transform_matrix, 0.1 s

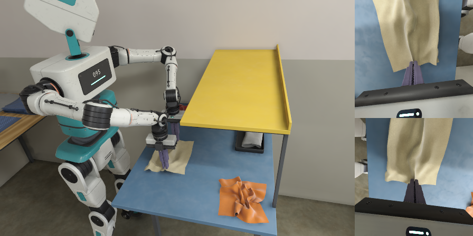R 436 -27 37, 2 0 -100, 99 14 2, 2. L 404 188 35, 1 1 -100, -99 -13 -1, 3. Base. Camera 887 -815 841, -36 77 -52, 92 37 -9
right matrix: -0.136 0.991 0.019 0.436 0.991 0.136 0.002 -0.027 -0.001 0.019 -1.000 0.037; gripper: 0.002
left matrix: 0.132 -0.991 0.010 0.404 -0.991 -0.132 0.007 0.188 -0.005 -0.011 -1.000 0.035; gripper: 0.003
base: 0.000 0.000 0.000

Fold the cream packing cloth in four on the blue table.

right matrix: -0.084 0.996 0.028 0.431 0.996 0.084 0.001 -0.030 -0.002 0.028 -1.000 0.066; gripper: 0.000
left matrix: 0.089 -0.996 0.028 0.411 -0.996 -0.088 0.006 0.187 -0.004 -0.028 -1.000 0.065; gripper: 0.000
